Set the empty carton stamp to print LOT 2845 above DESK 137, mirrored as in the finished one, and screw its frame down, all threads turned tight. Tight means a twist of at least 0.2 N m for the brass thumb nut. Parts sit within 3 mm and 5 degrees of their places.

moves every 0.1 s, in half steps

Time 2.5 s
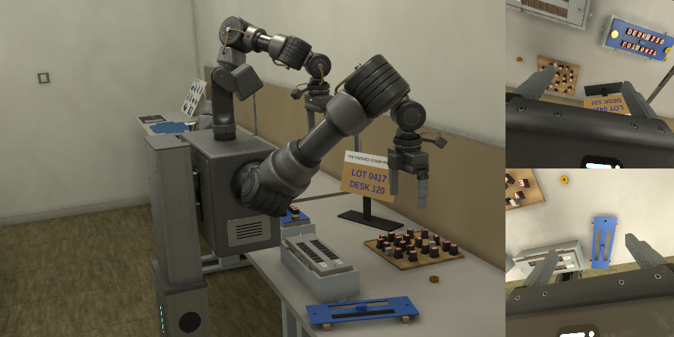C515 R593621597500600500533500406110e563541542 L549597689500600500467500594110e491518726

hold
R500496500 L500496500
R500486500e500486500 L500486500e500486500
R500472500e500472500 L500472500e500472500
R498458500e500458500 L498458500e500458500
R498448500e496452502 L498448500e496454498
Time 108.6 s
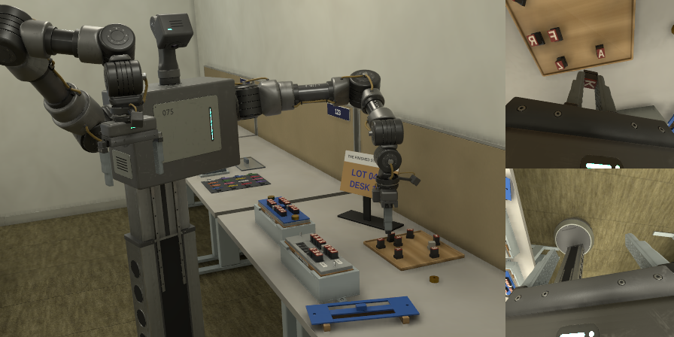C515 R433586556500600500421500439110e372505567 L593665663501600500483500402018e589566717

L372470438500576502500
L372470438500576502500
L372470436500576502500e488476406
L372474436500574500500
L372478438500570500500
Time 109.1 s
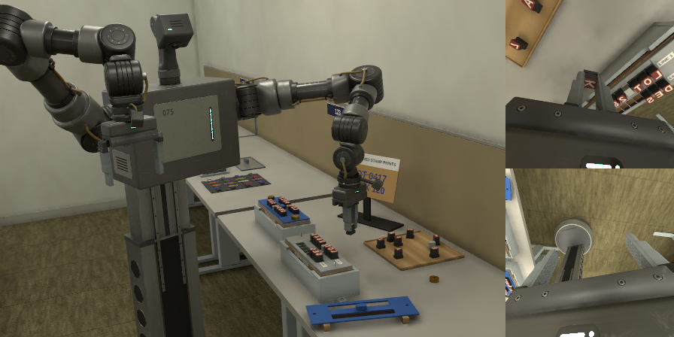C515 R434586556500600500421500439110e372505567 L562658648501600500427500432018e587561698

L376486440500564502500
L387494446502556502500
L402500453500544502500e460498401
L420504461500534500500e463498416
L441510471500522500500e469504436
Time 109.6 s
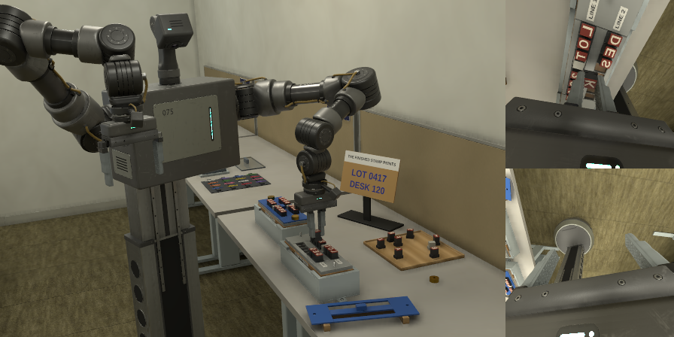C515 R433586556500600500421500439110e372505567 L537657635500600500406500466018e578560672

L460514482500514500500
L481510492
hold
hold
hold
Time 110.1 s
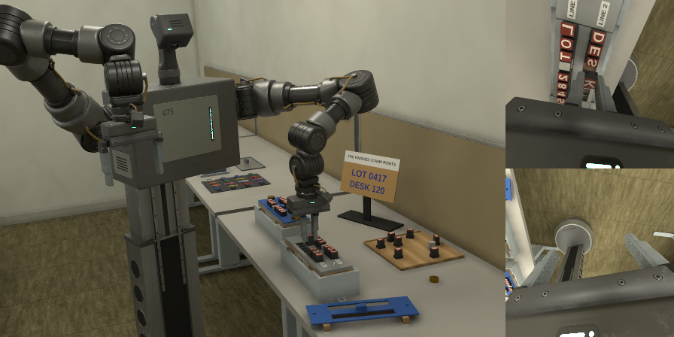C515 R434586556500600500421500439110e372505567 L534659634500600500405500470018e575561667

L500500500
L500508500
L502520498
L502530500
L502528500
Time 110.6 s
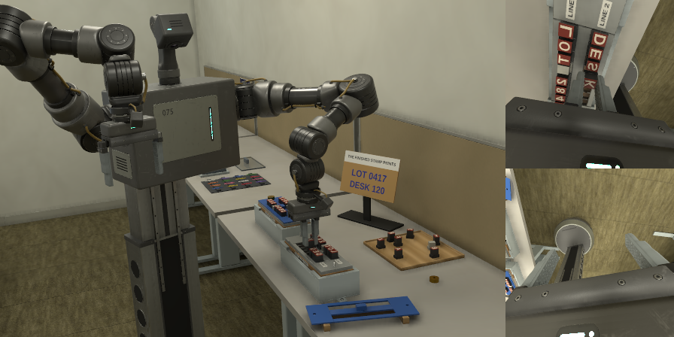C515 R433586556500600500421500439110e372505567 L534663634500600500405500469018e575564666

L500522502
L500518500
L500516500
L500516500
L500514500
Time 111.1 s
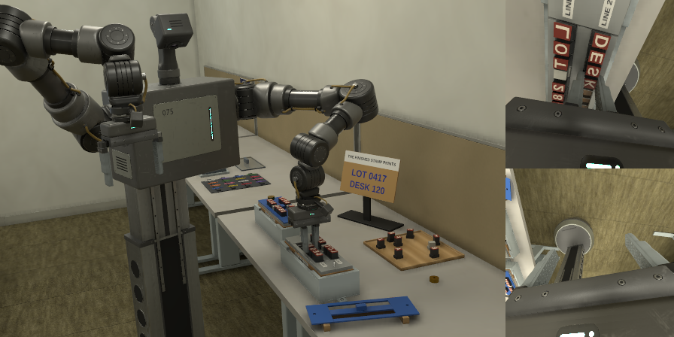C515 R433586556500600500421500439110e372505567 L534668634500600500405500469018e575568666

hold
hold
hold
L500500500500500500510
L500500500500500500509
hold
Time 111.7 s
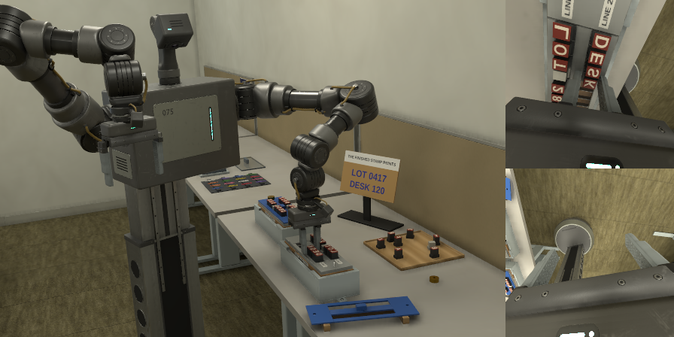C515 R434586556500600500421500439110e372505567 L534668634500600500405500470028e575568666

hold
L500496500
L500490500
L500478500
L500468500
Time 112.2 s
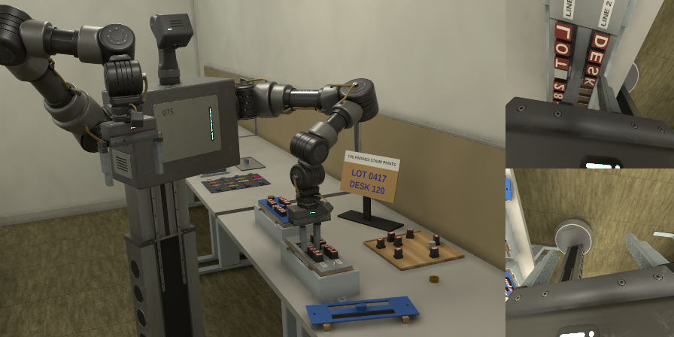C515 R434586556500600500421500439110e372505567 L534665634500600500405500470027e576567666

L515464508500502500500
L542466519
L579476531500506500500e538470577
L610492544500508500500
L631508550500510500500
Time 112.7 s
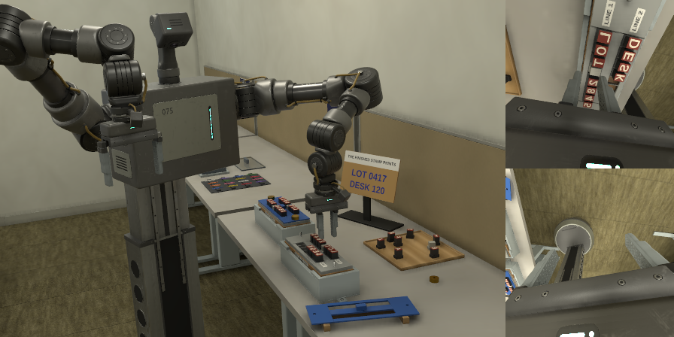C515 R433586556500600500421500439110e372505567 L550660640500600500404500474027e581561679

L639516555500512500500
L639520553500514500500
L637524553500514500500e518508591
L635528553500514500500e512522578
L635528551500514498500e509526565
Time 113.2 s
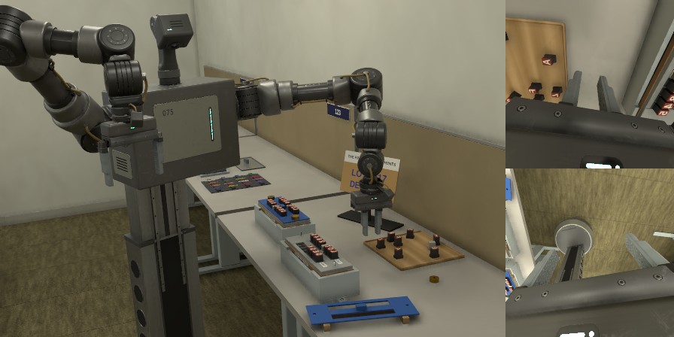C515 R433586556500600500421500439110e372506567 L584666653499600500401499485027e588564704

L635530553500514498500
L635530553500514498500
L631532552500514498500
L628528548500512498500
L618526543500510498500e499532488
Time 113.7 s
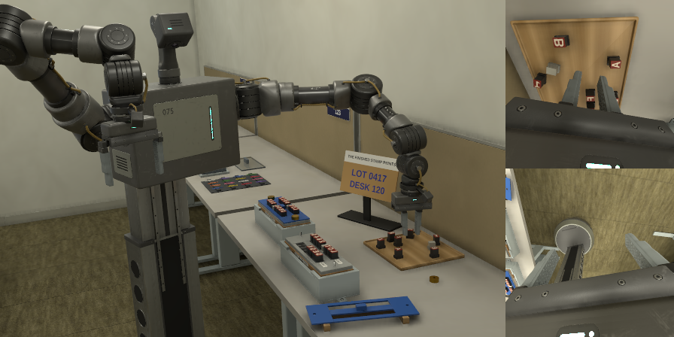C515 R434586556500600500421500439110e372505567 L616673667500600500400500495027e589569711

L599522535500508500500
L576518526500506500500
L554510518500504498500e496524477
L531508511e495522489
L513504505
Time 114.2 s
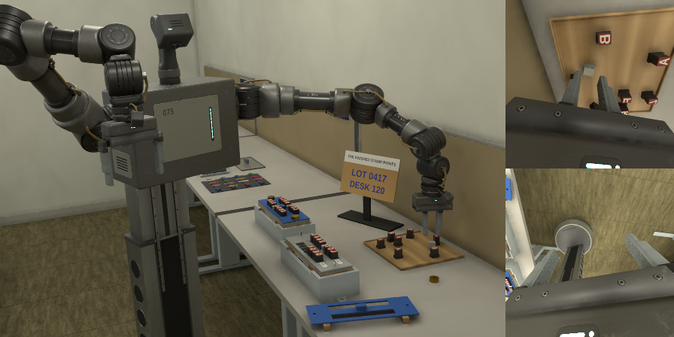C515 R434586556500600500421500439110e372505567 L631676672500600500400500499027e588576706

hold
hold
hold
L500514500
L500528500
L498538500500498500500
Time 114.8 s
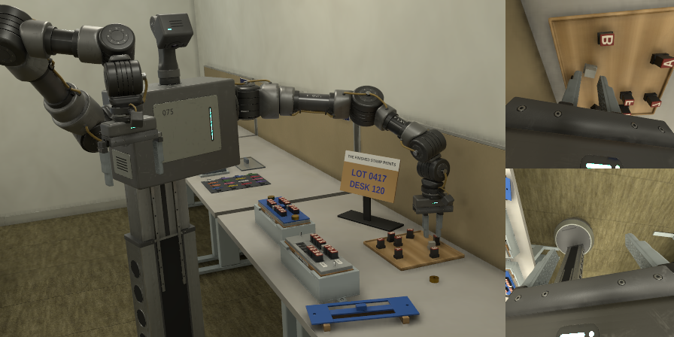C515 R433586556500600500421500439110e372505567 L631679672500600500400500499027e588579705

L500534500
L500528500
L500518500498500500485
hold
hold
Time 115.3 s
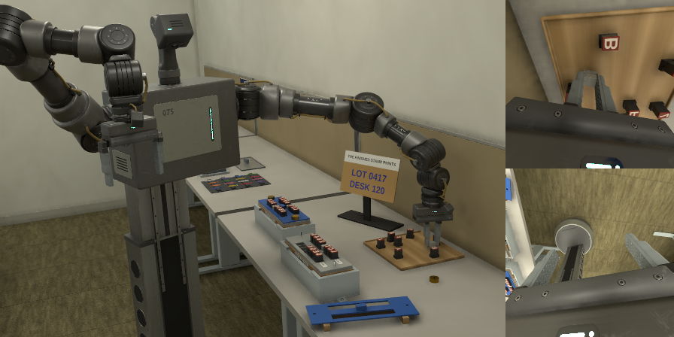C515 R434586556500600500421500439110e372505567 L631685672500600500400500498018e587583703

hold
hold
L500500498500500500492
hold
L500500500
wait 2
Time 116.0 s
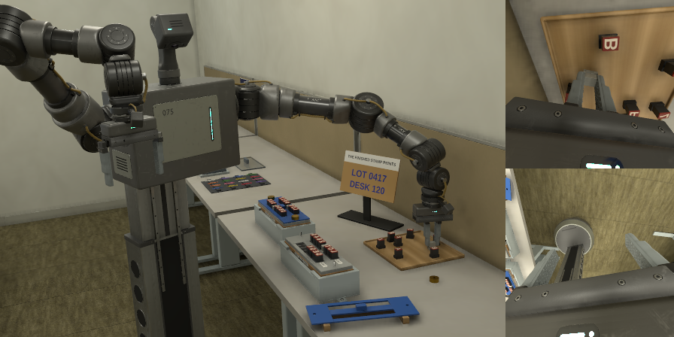C515 R434586556500600500421500439110e372505567 L631685672500600500400500498018e587583703

L500490500
L500476500
L500458500
L494448499
L475446493
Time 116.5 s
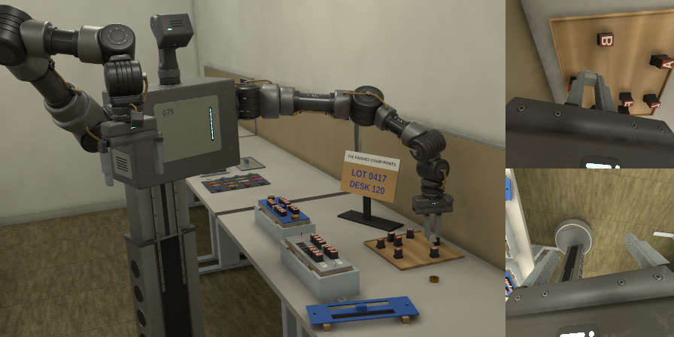C515 R434586556500600500421500439110e372505567 L631677672500600499400500498018e588578706

L447450484502496500500
L414458473502494500500
L389466464500492500500
L376472458500490502500
L374472458500490502500
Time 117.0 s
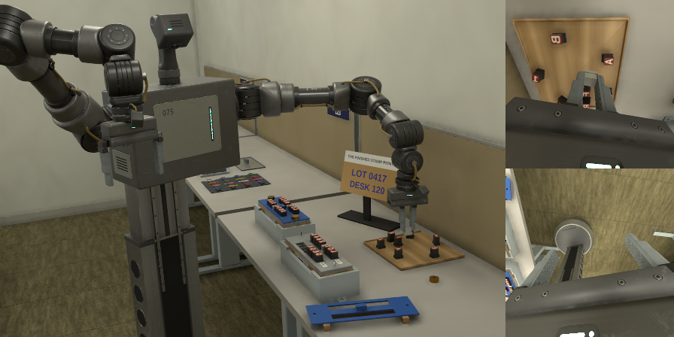C515 R434585556500600500421500439110e372505567 L607667664501600500400501492018e589571715

Re498500500 L374474458500488502500e499486490
L372474458500488502500e500484478
L370474458500488502500
L370474456502488502500
Re500500502 L372476456502488502500e495486433
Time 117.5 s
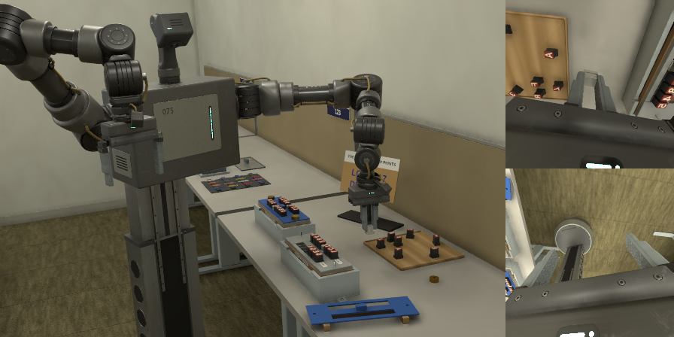C515 R433586556500600500421500439110e372505567 L576661654501600500402501482018e589568709

L372476456500488502500e487472414
L376478458500488502500e484474410
L376482460500488502500e477484401
L385490463502490502500e473482398
L399496465500492500500e467478400
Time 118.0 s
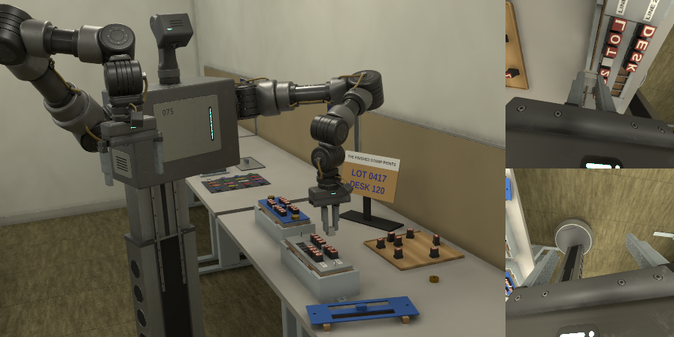C515 R434585556500600500421500439110e372505567 L547657644500600500404500473018e584563687

L413502470500494500500e467484412
L424506476
L444510482500496502500
L463514490
L482510496
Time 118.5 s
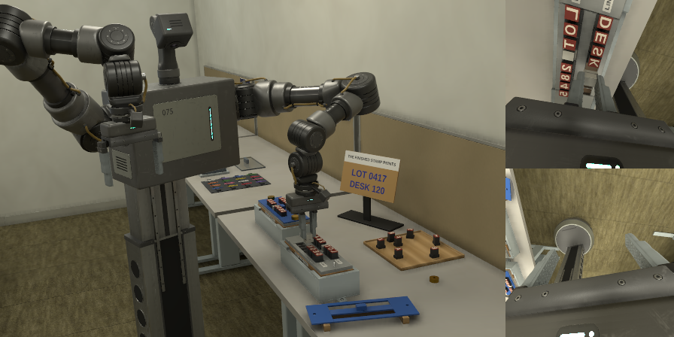C515 R433586556500600500421500439110e372505567 L533659639500600500405500470018e578563670

L494504497
hold
hold
hold
L500512500
L500524500
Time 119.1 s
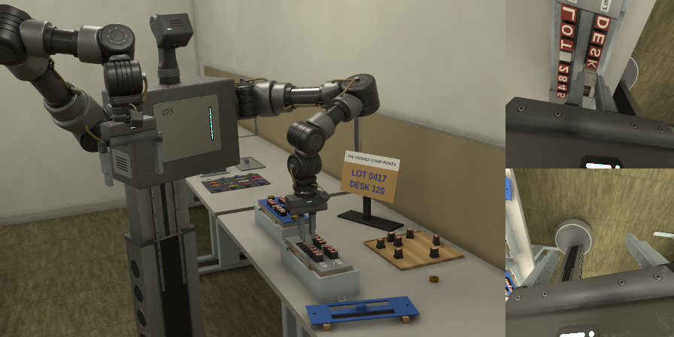C515 R433586556500600500421500439110e372505567 L532661638500600500405500470018e577564669

L500530502
L500526500
L500522500
L500518500
L500514500
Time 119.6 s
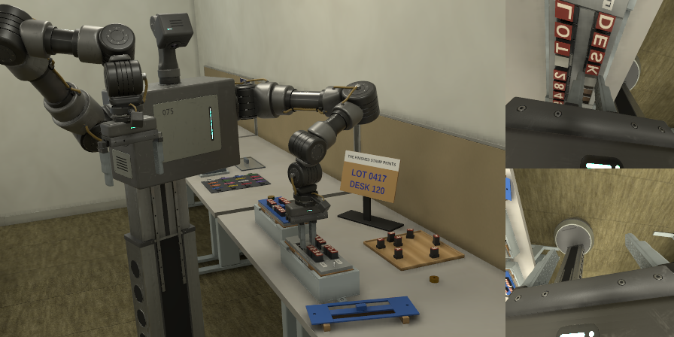C515 R433586556500600500421500439110e372505567 L532666638500600500405500470018e577569669

L500514500
L500510500
hold
hold
L500500500500500500510
L500500500500500500509
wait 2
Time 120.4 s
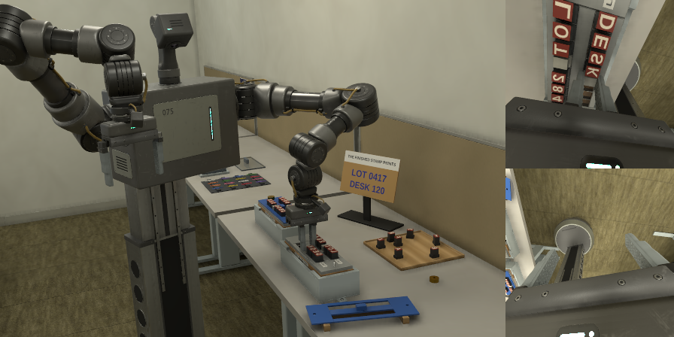C515 R434586556500600500421500439110e372505567 L532668638500600500405500470018e577571668

hold
hold
L500496502
L500490502
L500480500
L500468500
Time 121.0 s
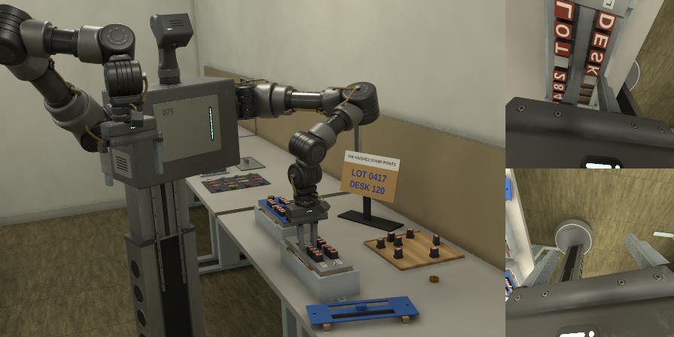C515 R434586556500600500421500439110e372505567 L532666638500600500405500470027e577569669

L513464505500486500500
L540466516502462500500
L569476528504436500500e533478570
L591490536504414502500e538484591
L598502541502402502500
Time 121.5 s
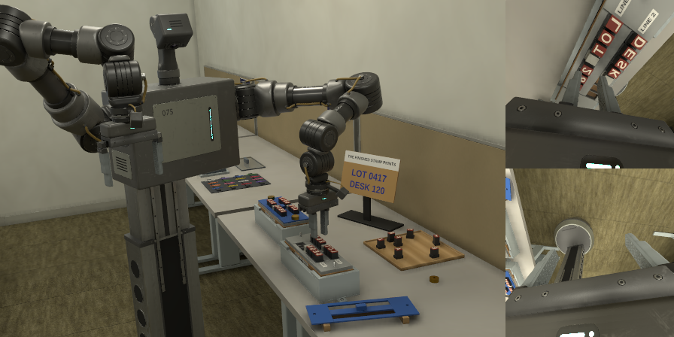C515 R433586556500600500421500439110e372505567 L543659643499600501422500437027e582564681

L596508539502394502500
L588510538502394502500
L583510533502396504500
L581512533502396504500
Re500500502 L577512530500396504500e509510569
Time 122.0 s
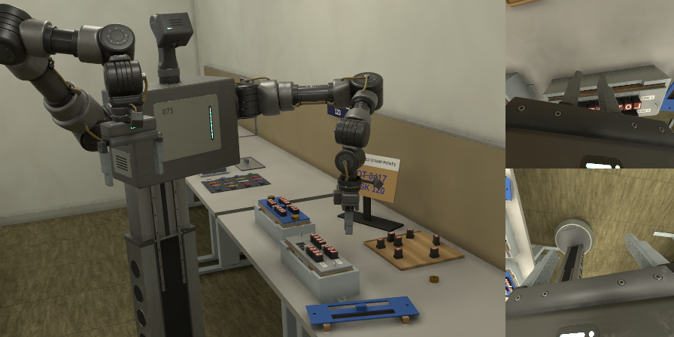C515 R433586556500600500421500439110e372505567 L565662652495600500500500400027e588567703

L575514530500394502500e507506565
L575514528498396502500
L573514528498396502500
L573514528498394502500
L573516528498394502500
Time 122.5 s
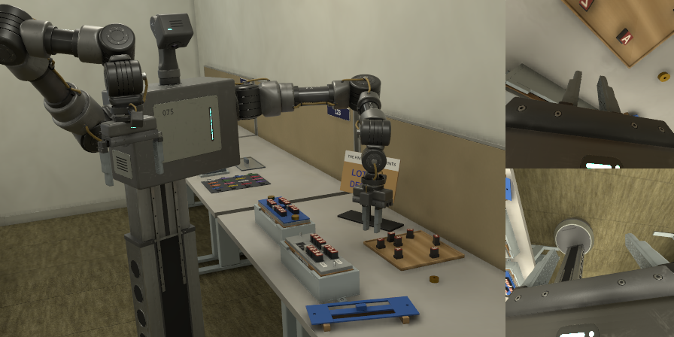C515 R434585556500600500421500439110e372505567 L583665659495600494578500438027e589570718

L573514528496396502500
L575514528496396500500e496510540
L575514530496394500500e497508532
L577516530496394500500e497510524
L577516530496396500500e498512516
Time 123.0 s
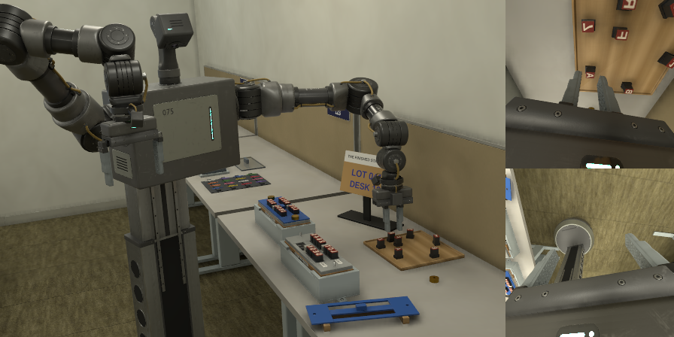C515 R434586556500600500421500439110e372505567 L602669666502599489598500522027e588573727

L581516531498396498500
L585516533500396498500
L587518536500396498500
L589516536500400500500
L585516535500410500500
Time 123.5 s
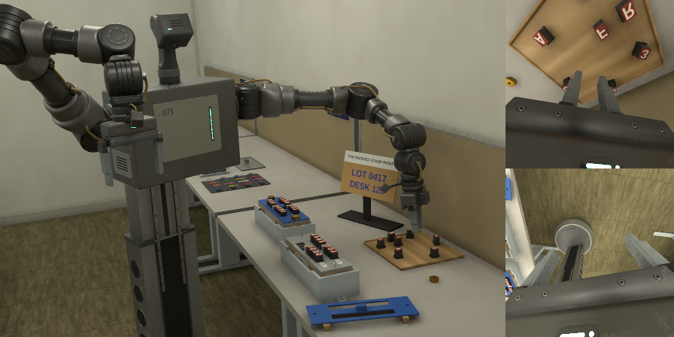C515 R434586556500600500421500439110e372505567 L623673675510599495546500589027e588577726

L579516531500422498500
L564514525500440498500
L548510519500458498500
L531504513500476498500
L513502505500490498500
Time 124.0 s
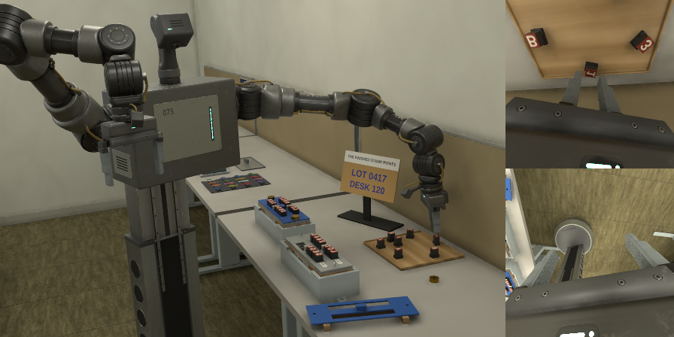C515 R434586556500600500421500439110e372505567 L637676681512599500500500600027e588582718

L504500502
L500500500500500500500
hold
hold
L500514500
L498528500e499508490
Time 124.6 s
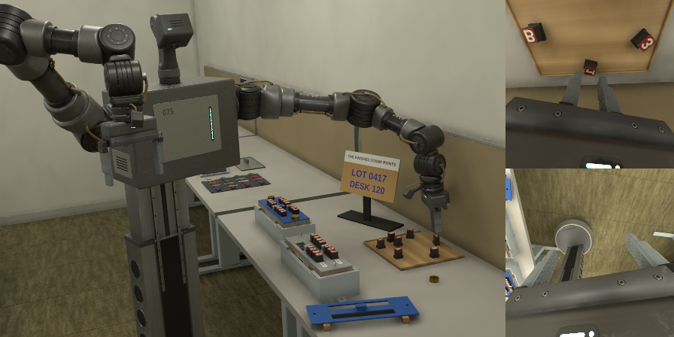C515 R434586556500600500421500439110e372505567 L638677681512599500499500600027e588582717

L498536500
L500534498
L500526500
L500518500500500500486
L500508500
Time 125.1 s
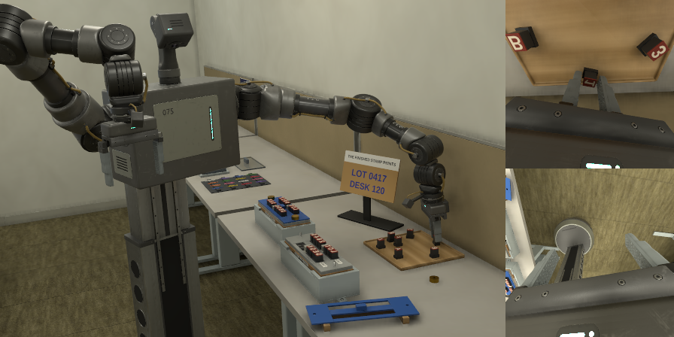C515 R434586556500600500421500439110e372505567 L638684681512599500499500600025e587586714

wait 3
L500502500500500500492
hold
hold
L500490500
L500478500
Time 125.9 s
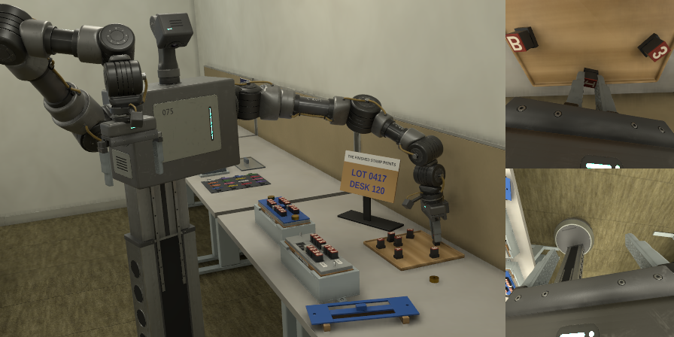C515 R433586556500600500421500439110e372505567 L638684681512599500499500600018e587586715

L500460500
L494448497500506500500
L473444491500526500500
L444450482500554500500
L418462473500580500500
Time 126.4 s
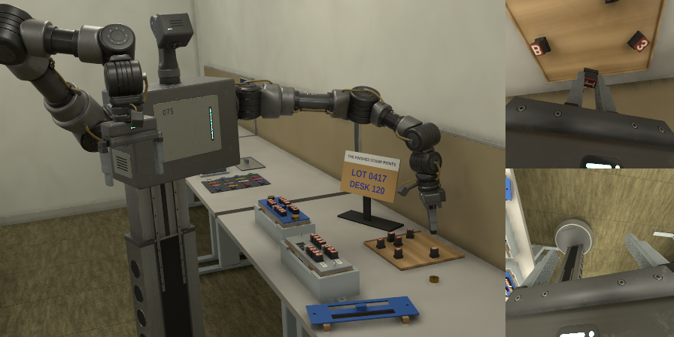C515 R434586556500600500421500439110e372505567 L633673679512599498515500599018e588579722

L405470468500596502500e497472548
L403478465500604502500e499474530
L405482466502606502500
L409484468500606500500
L415486471500604500500
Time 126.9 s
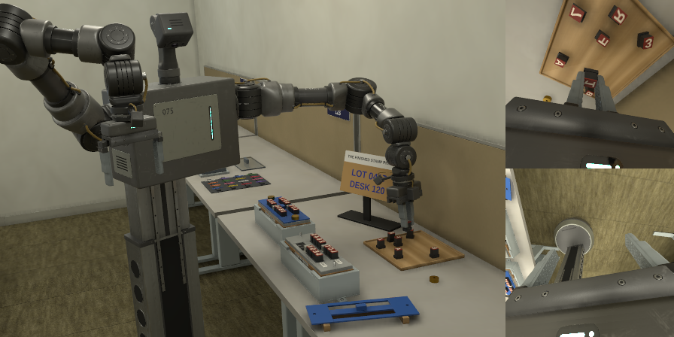C515 R434586556500600500421500439110e372505567 L610667671507599490585499553018e587573730

L418484473500604502500
L420484473502606502500e504484484
L420484473502606502500
L423484472500606500500
L422484473500606500500
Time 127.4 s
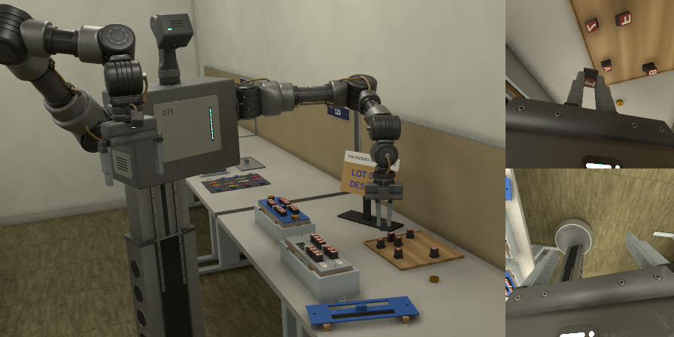C515 R434586556500600500421500439110e372505567 L591663664496599489594500467018e588570727

L424486474500606500500
L424486476500606502500e503484452
L422486473500606502500e504480444
L422484473500604500500
L422484473500604500500
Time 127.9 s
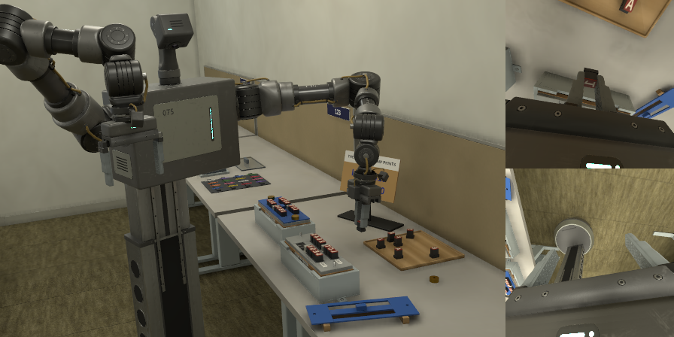C515 R434586556500600500421500439110e372505567 L572660658489599496533500406018e589567716

L420486473500606500500
L416488473500606500500e491482413
L413490470500606500500
L411492470502604500500
L413496470502596500500
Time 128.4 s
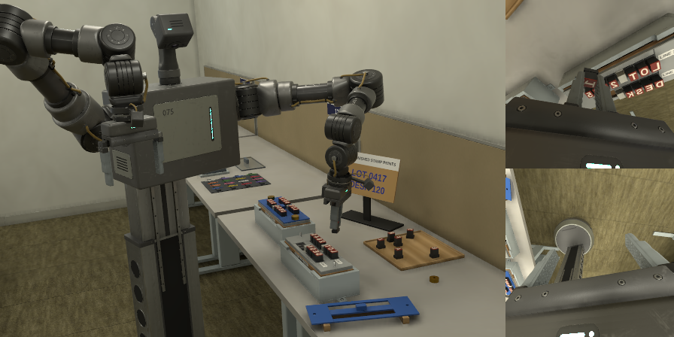C515 R434585556500600500421500439110e372505567 L552657651490599506447500415018e586563694

L417498471500588502500
L420500473500576502500e466492406
L426504476500566500500
L442510482500550500500
L459514488500534500500
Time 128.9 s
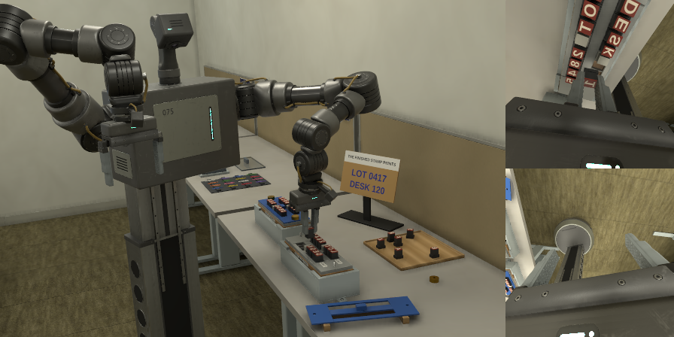C515 R433586556500600500421500439110e372505567 L533658645496599511407501462018e578563671

L479510492500518502500
hold
hold
hold
hold
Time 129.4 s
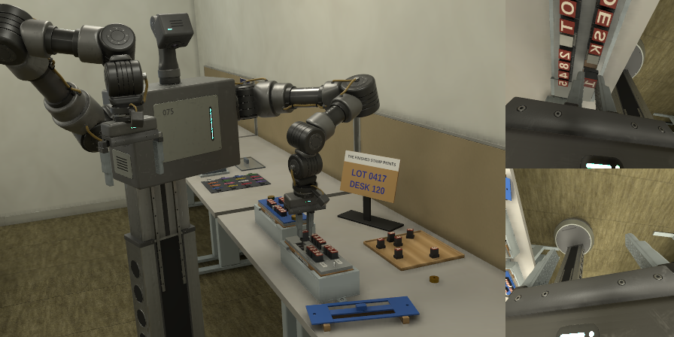C515 R434585556500600500421500439110e372505567 L531659644496599512405500470018e577564668

L500514500
L500526502
L500530502
L502524500
L502520500
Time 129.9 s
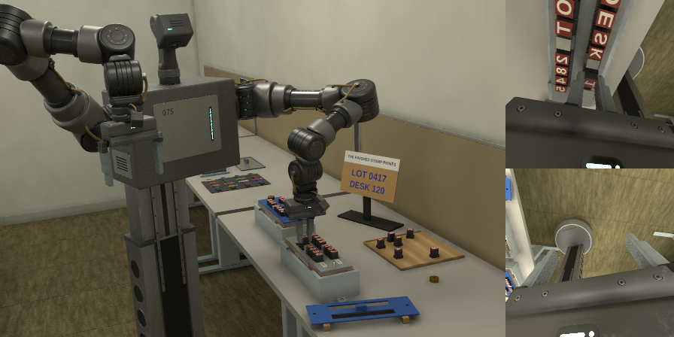C515 R434586556500600500421500439110e372505567 L531664644496599512405500470018e576568668

L500516500
L498516500
L500516500
L500512502
hold
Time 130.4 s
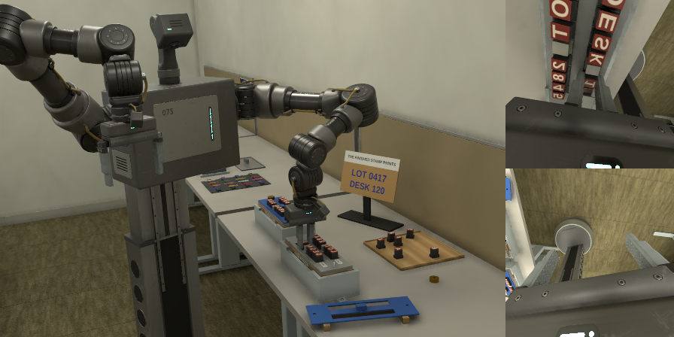C515 R433586556500600500421500439110e372505567 L531668643496599512405500470018e576571667

hold
L500502502500500500510
L500502502500500500509
hold
hold
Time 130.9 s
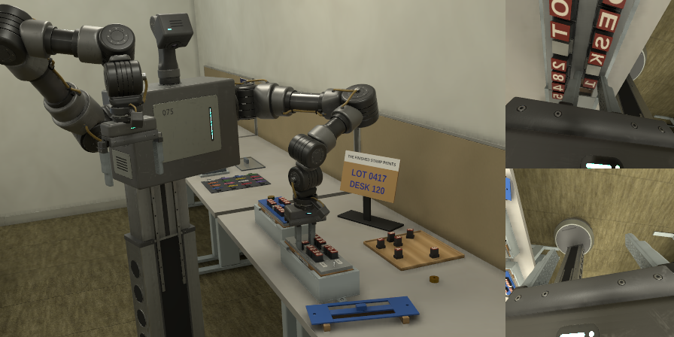C515 R434586556500600500421500439110e372505567 L531668644496599511405500470027e576571667

L500498500
L500492500
L500484500
L500474500
L504466502500502500500
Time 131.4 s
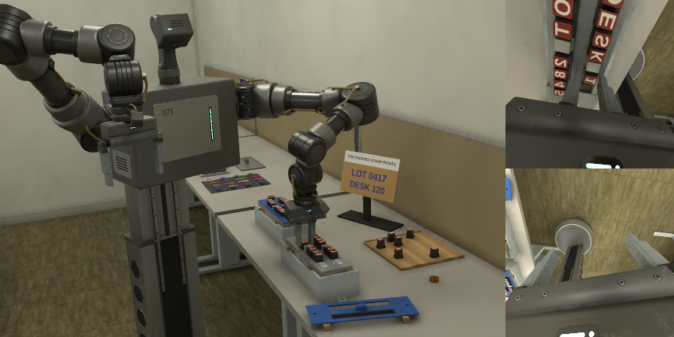C515 R434586556500600500421500439110e372505567 L531665644496599511405500470027e577569668

L527464515500506500500
L557470532498510498500
L591484554496518498500e542476597
L613500569494524499500e547488628
L627512576494528499500e545496646
